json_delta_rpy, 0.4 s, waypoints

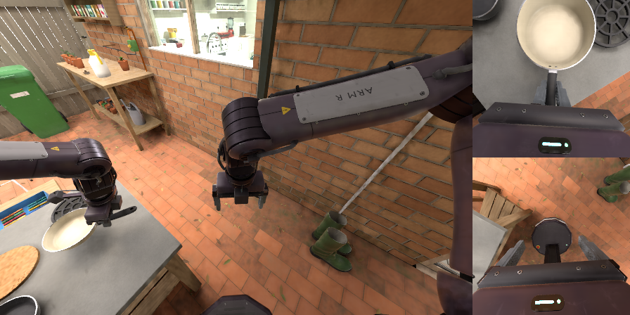R 375 -26 193, 0 0 -100, 0 -100 0, 110. L 403 413 87, -7 30 -95, 97 22 0, 18. Base. Camera 138 -3 602, 73 -4 -68, -5 -100 0

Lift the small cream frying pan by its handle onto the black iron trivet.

{"right": {"position": {"x": 0.2, "y": 0.5, "z": -0.2}}, "left": {"position": {"x": 69.3, "y": 95.4, "z": -5.3}, "rotation": {"roll": 0.2, "pitch": 0.4, "yaw": -15.1}, "grip": 0.00}, "base": {"forward": -0.1, "left": 0.1, "turn_left": 0.0}}
